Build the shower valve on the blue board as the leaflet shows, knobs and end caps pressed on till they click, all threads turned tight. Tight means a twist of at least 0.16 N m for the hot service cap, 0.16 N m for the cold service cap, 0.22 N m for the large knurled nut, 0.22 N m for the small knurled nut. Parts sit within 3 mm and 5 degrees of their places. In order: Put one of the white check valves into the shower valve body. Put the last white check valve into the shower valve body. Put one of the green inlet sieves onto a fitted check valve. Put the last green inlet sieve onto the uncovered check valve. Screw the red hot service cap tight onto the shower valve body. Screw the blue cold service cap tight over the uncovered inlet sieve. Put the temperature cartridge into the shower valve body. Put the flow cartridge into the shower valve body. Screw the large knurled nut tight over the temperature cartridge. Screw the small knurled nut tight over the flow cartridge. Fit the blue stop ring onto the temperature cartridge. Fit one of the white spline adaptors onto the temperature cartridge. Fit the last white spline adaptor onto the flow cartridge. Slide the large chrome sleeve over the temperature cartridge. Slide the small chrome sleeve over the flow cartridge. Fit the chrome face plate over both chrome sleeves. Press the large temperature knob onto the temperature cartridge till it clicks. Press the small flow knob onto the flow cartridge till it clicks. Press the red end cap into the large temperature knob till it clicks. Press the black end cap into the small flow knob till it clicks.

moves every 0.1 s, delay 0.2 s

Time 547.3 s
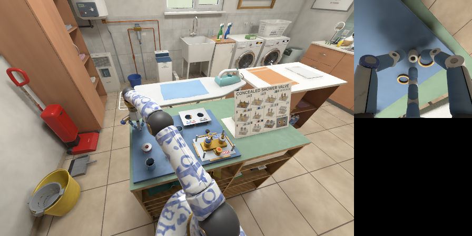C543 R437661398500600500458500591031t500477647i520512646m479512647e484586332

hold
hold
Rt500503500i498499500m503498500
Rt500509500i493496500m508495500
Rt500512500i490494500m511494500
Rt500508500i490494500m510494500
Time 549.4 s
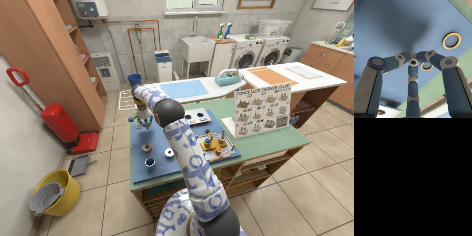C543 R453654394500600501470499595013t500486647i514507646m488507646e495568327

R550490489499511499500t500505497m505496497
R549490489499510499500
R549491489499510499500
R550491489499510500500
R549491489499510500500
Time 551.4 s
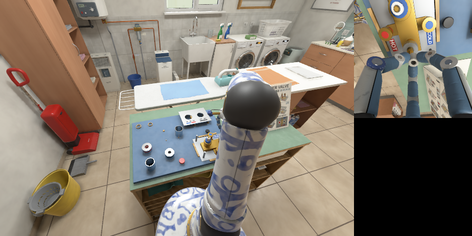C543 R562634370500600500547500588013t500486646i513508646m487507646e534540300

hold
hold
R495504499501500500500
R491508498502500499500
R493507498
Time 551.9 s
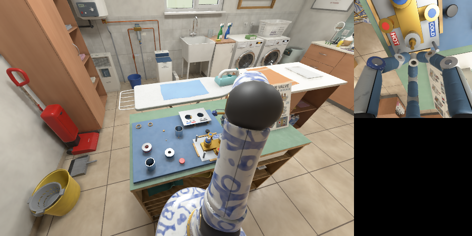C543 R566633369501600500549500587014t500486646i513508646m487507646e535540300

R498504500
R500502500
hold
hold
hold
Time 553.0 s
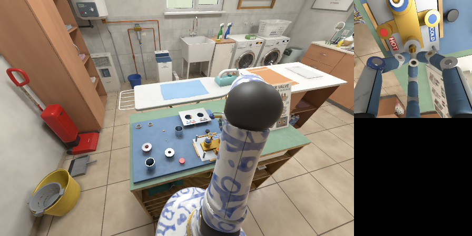C543 R564638369501600503549497587014t500486646i513508646m487507646e534540299

R500505500i495496497m506497497
R500505500
R499506500
R499506500
R500505501
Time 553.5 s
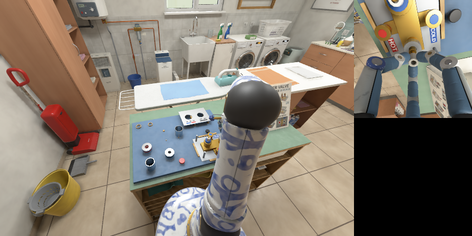C543 R564641369501600503549497587013t500486646i513507646m487507646e534540300

R500504501
R500504500t500503499i496497498m505498498
R499503500t500501500i499499500m502499500
Rt500499500i501500500m499500500
Ri501501500m499501500
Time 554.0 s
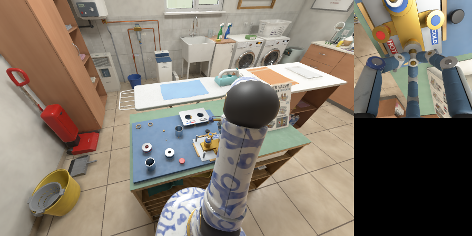C543 R564643369501600503549497587014t500486646i513507646m487507646e534541301

Rt500498499i502501499m499501499
Rt500498500i502502500m498501500
Rt500496500i503502500m497502500
Rt500497500
hold
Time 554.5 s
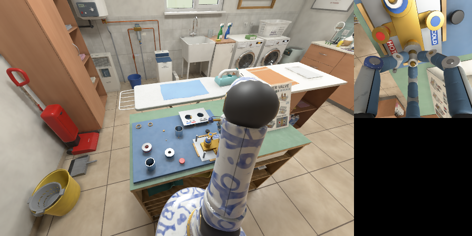C543 R564643369501600503549497587019t500483646i515509646m484509646e534541302

Rt500498501
Ri501501501
hold
Rt500499500i501501501
hold
Rm499501500
R500498500t500498500i502501500m498502500
R500489500500499500500t500492500i507504500m493504500
R498481501500496500500t500487500i512507500m489507500
R487480505500486500500t500484500i514508500m486508500
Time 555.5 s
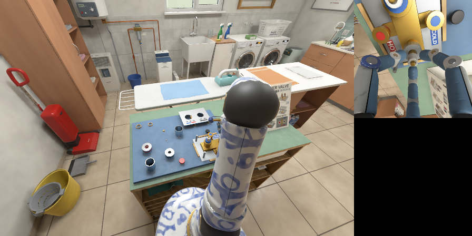C543 R564643369501600503549497587027t500478647i519511647m481511647e534541301

R473484509499476500500t500489500
R462492513499469499500
R456500515499466499500
R453505516499464500500
R453506516499464500500
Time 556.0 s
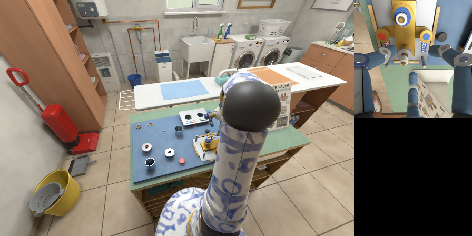C543 R553635372501600503518497598061t500461647i533519647m467519647e532539299

R454507516499465500500
R453507516499464500500
R454507516499465501500
R454507516500465501500
R455510515500464501500
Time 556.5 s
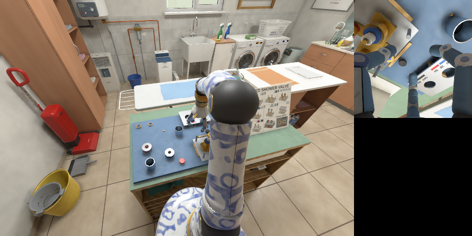C543 R524638382501600501444500583063t500461647i534520647m466520647e526544308

R458514514500466500500
R470517510500473500500
R484518505500481501500
R493511502500490501500
hold
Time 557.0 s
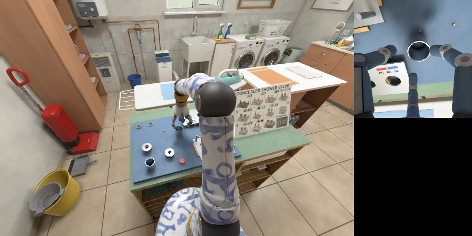C543 R504645389501600500408501539063t500461647i534520647m466520647e522549316

R500500500
hold
hold
hold
R500506499500499500500
R499512498
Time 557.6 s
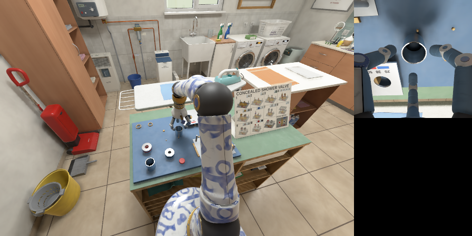C543 R502648390500600500405500531063t500461647i534520647m466520647e522551318

R499514499
R500512500
R500508500
R500505500
hold
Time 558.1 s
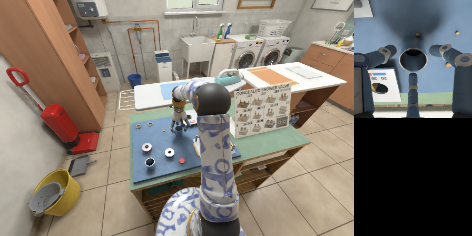C543 R502654389500600500405500530063t500461647i534520647m466520647e522552320

hold
Rt500503500i497498500m502498500
Rt500509500i492496500m507496500
Rt500512500i489494500m511494500
Rt500503500i498499500m502499500
Rt500504498i494496498m506497498
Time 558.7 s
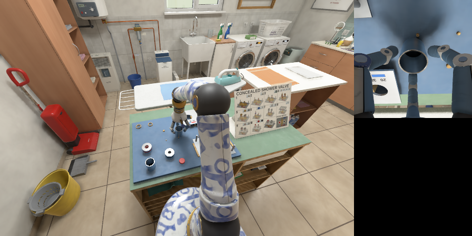C543 R502655389500600500405500530053t500466647i530517647m469517647e522553320

Rt500507497i490494496m509495496
Rt500509497i488493496m511494496
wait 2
R504488498500501500500
R509476494500503500500
R521470486500506500500
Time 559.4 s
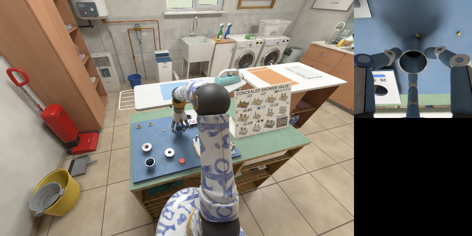C543 R502654389500600500405500531045t500470646i527515646m473515646e522553320

R532468479500509500500
R537469476500510500500
R539471475500510500500
R539472475499509500500
R540472475499509500500
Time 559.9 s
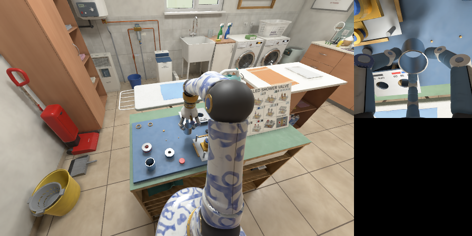C543 R517638379500600501410499544045t500470646i527515646m473515646e527543307

R540474474499510500500
R538478475499510500500
R531491480499508499500
R522503487499505499500
R511505494499503500500
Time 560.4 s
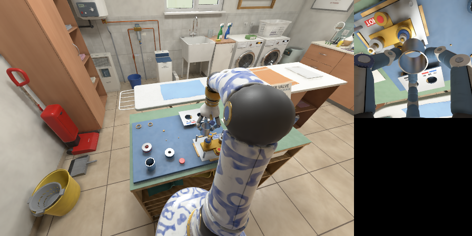C543 R538625366499600501419499559045t500470646i527515646m473515646e531536289

hold
hold
R500499500
R500500499
R500503499499500499500
R500505500
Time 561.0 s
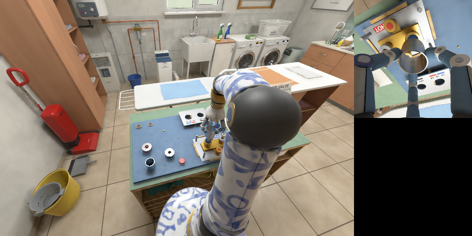C543 R542626363500600500422500562045t500470646i527515646m473515646e531536287

R500507501
R500508500
R500511500
R500513500
R500514500
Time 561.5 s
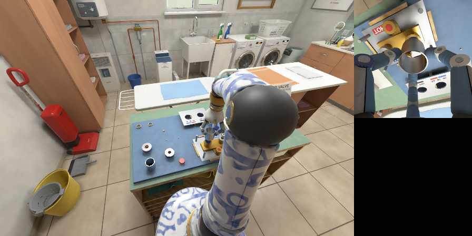C543 R542631363500600499422501562045t500470646i527515646m473515646e531536289

R500513500
R500509499
R500506500
hold
R500500500
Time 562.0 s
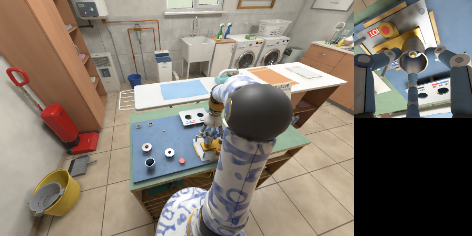C543 R542637363500600499422501562045t500470646i527515646m473515646e532537292

hold
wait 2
R500501500
R500504500
R500505500
R500504500
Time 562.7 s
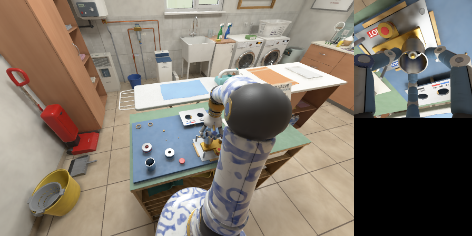C543 R542639363501600499422501562045t500470646i527515646m473515646e532537292

R500505500
R500505500
R500505500
R500504500
R500504500
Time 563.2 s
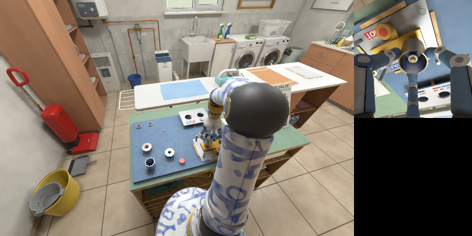C543 R542642363501600499422501562045t500470646i527515646m473515646e532538294

R500504500
R500505500
R500505500
R500504500
R499504500
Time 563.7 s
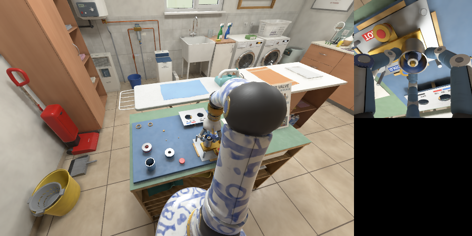C543 R542645363501600499422501562045t500470646i527515646m473515646e532538295

R499505500
R500505500
R500505501
R500505501t500505498i492496497m507496498
Rt500502499i497499499m502499499
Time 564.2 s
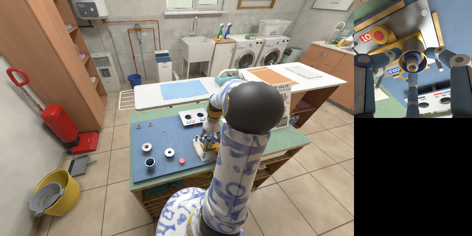C543 R542648363501600499422501562045t500470646i527515646m473515646e533539297

R500500500500500500500t500499500i500501500m499500500
Rt500499500i501501500m499501500
Rt500498500i502501500m499501500
Rt500498500i502501500m498502500
Rt500496500i503502500m497502500
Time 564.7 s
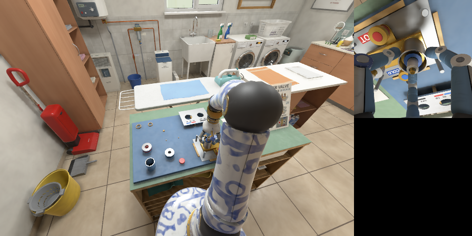C543 R542649363501600499422501562049t500467646i528516647m472516646e533539297

Rt500497500i503502500m497502500
hold
Rt500499500i502501500m498501500
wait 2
Rt500499500
hold
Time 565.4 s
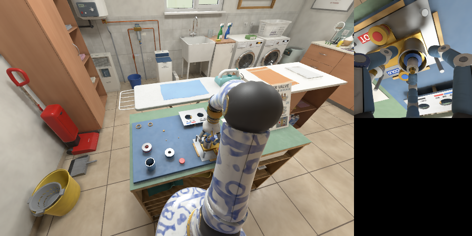C543 R542649363501600499422501562059t500463646i532519647m468518646e533539297

hold
R499489500
R495479498500498500500
R479482491500492500500
R463492485500487500500
R455499483500485500500
R454502482499485501500
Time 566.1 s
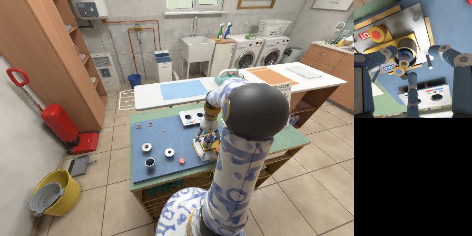C543 R536642361501600499417501555059t500463646i532519647m468518646e531537292

R455503482499485501500
R455504482500484501500
R454504482500484501500
R454504483499485501500
R454504483499485501500
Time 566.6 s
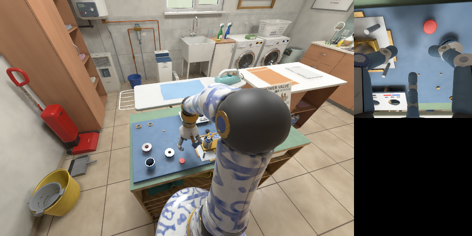C543 R510643351501600500404501528059t500463646i532519647m468518646e526535285

R454504482500485501500
R455504482500484501500
R455504483500484501500
R454504483500485501500
R457504483500486501500
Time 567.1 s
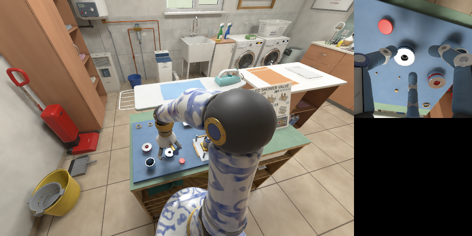C543 R484646340501600500400501498059t500463646i532519647m468518646e521536285

R464503486500488501500
R475502491500492501500
R487501495500496501500
hold
hold
